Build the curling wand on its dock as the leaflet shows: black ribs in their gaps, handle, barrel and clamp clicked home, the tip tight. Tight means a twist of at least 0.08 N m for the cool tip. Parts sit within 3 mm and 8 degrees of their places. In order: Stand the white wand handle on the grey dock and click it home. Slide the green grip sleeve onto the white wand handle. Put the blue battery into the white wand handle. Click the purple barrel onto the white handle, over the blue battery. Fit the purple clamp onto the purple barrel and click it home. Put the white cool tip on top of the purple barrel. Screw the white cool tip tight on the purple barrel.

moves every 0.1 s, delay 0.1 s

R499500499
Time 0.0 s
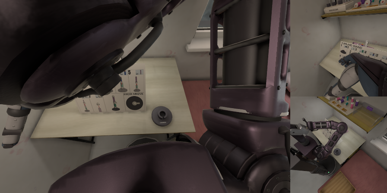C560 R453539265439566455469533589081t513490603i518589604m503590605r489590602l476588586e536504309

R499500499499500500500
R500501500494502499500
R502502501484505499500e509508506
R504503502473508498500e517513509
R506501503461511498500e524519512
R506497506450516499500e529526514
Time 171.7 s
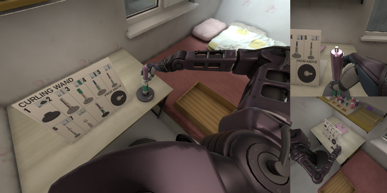C560 R501604341447579470455504589042t513512605i520566605m505567605r492534555l482533550e592550303

Rt499505500i500495500m500495500
hold
Rm500495500
Rt500504500i500496500m500495500
Rt500504500i500496500m500495500
Rt500504500i500496500m500495500
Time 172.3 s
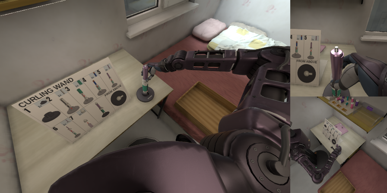C560 R501604341447579470456504589031t512517605i520561605m505561605r492534555l482533550e591550303

Rt500505500i500496500m501500500
Rt500500499i500496501
Ri500496500
Rt500499500i500495500
Ri500493499
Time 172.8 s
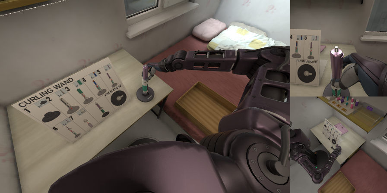C560 R501604341447579470456504589026t513519604i520555606m506560606r492534555l482533550e591550303

Ri500495500m499499500
Rt500502500i499499500m499498500
Rt501507499i499498499m499496499r500500499l500500499
Rr500500497l500500498
Rt501507498i499496498
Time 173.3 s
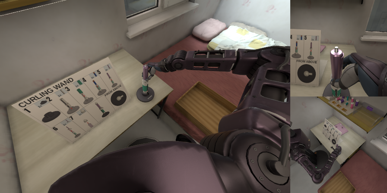C560 R501604341447579470455504589023t513520605i520552605m505559605r492534554l482533549e592550303

Rt500508498m500496498l501500498
Rt500508498i499495498m500495498r500500498l501500498
Rr500500498
Rt500509498r500500498l500500498
R500500499r500500498l500500498
Rr500500498
Rr500500498l500500498
Rt500510498i499495499r499501498
Rt500512497i499494498m500494498l500501498
hold
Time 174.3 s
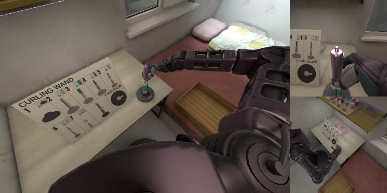C560 R501604341447579470456504589021t513521604i520552605m505558605r491535548l482534543e592550303

Rr500501499
R499500499l500501499
R499502499
R499504499
R500506499
R500508499
R499510499
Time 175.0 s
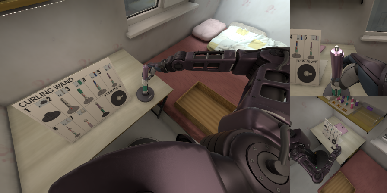C560 R501605342446579470456503589021t514521604i520552605m505558605r492535547l482535543e591551303

R499511499
R499512499
R499512499
R499512499499500499500
hold
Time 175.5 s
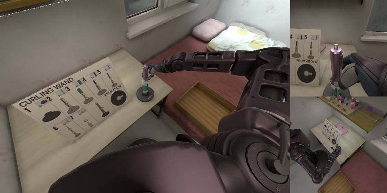C560 R501605342446579470455503589021t516522603i521552605m505559605r492535547l482535543e591551304

hold
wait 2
R499512499
R499513499e498500502
Re498500502
R498514499
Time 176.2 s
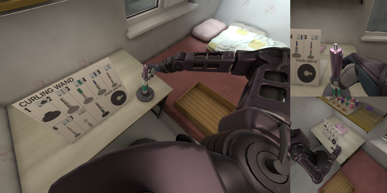C560 R501606342446578470455503589021t517522603i521553605m505559605r492535547l482535543e591550304

hold
R498513499t497511498r500501500
R498510499
R498507499
R498503499
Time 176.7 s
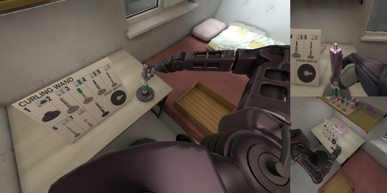C560 R501605342446578470455503589021t518522603i521553605m505559605r492536547l482535542e591550304

R498500499
R498499499
R499498499
R499498499
hold
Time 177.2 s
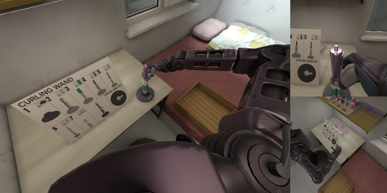C560 R501604341447579469455505589021t515522604i520552605m505559605r492536547l482535542e591549303

hold
Rt500506499i499497499m500497499
Rt501500500i500501500m500499500
Rt500498500i500502500m500502500
Rt500496500i500504500m500504500
Rt500491500i500513500m500509500r500500501l500500501
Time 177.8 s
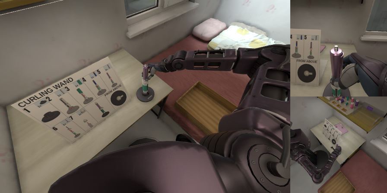C560 R501604341447579470455504589024t515520604i520554605m505559605r492536547l482535542e591549303

Rt499491500m500509500r500497503l500498504
Rt498495500m500504500r500499504l500499503
Rr500497504l501498505
Rr500500505
Rl501499503
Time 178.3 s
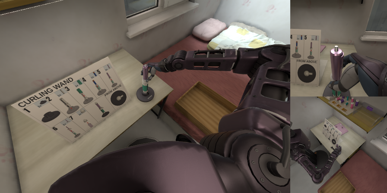C560 R501604341447579470455504589042t513512604i520566605m505567605r492534551l482533547e591549303

R499503499501501500500
R499508499503502501500r500500502l500500501
R499509498504503502500l500500501
hold
hold
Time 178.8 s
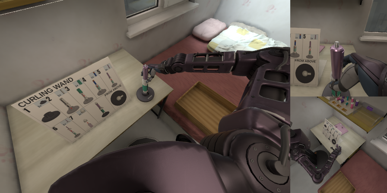C560 R501607341444579474458500591042t513512604i520567605m505567605r492534555l482532550e592552302

hold
hold
Rt500505500i500495500m500496500
hold
Ri500495500m500496500
Rt500504500i500495500m500496500
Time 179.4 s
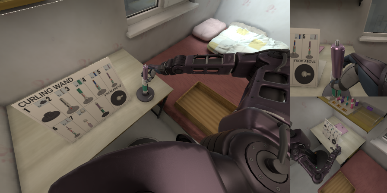C560 R501607341444579474458500591035t513516604i520563605m505564605r492534555l482532550e592552302

Rt500499500i500495500m500496500
Ri500495500m500496500
Ri499500500m500496500
Rm500496500
Rt500505500i499498500m500499500
Rt501513498i500493499m500496499r500500498l500501499
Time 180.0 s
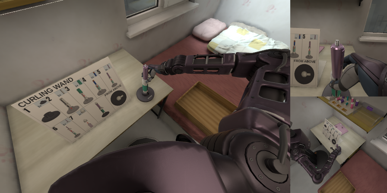C560 R501607341444579474458500591032t513514604i519559605m505559605r492534555l482532550e592552302

Rt501521495i499489497m500492497l501500498
Rt501521494i499489497m500491496r500500497
Rt501522495i499488497m500489496l501500498
Rt501515497i499491498m500492497r500500498l500500498
Rm500492498r500500498l500500498
Rr500500498l500500498
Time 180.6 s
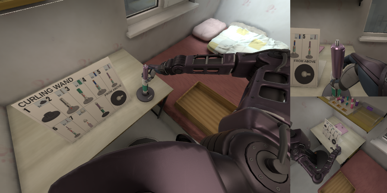C560 R501607341444579474458500591028t513517604i520557605m505559605r492534552l483533547e592552302

Rr500500498
hold
Rr500500498l500501498
R499499499
hold
R499498499r499501499l500501499
R500497499
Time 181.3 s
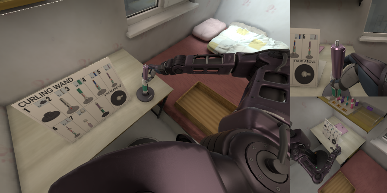C560 R501606341444579474458500591028t513517604i520557605m505559605r492534548l482534544e592552302

R500497499
R499497499
Rr500501499
hold
hold
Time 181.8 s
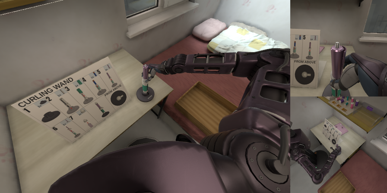C560 R501605341444579474458500591028t513517604i520557605m505559605r491535548l482535543e592551302

hold
R499493499
R499486499
R499477499
R499472499e502485497
R499468499e502483497
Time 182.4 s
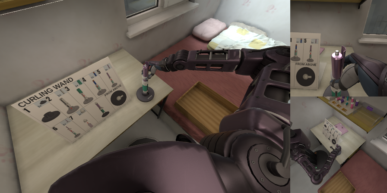C560 R501598341444579474458500591028t513517604i520557605m505559605r491535547l482535543e593547301

R499468499
R499468499
R499469499
R499469499
R499471499
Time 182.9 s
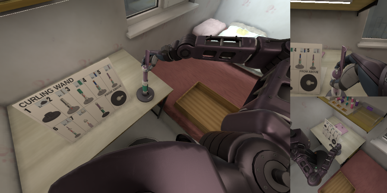C560 R501583341444579474458500591028t513517604i520557605m505559605r491535547l482535543e594542300

R499479499
R499489499
R499496499
R499498499
hold
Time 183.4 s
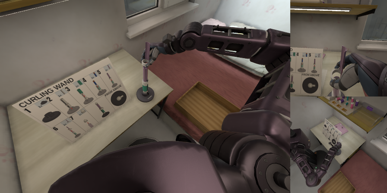C560 R501577341444579474458500591028t513517604i520557605m505559605r491535547l482535543e595540299

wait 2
R498501499501500498500
R498502499502500497500
R498505499501500497500
R499508499
R499510499
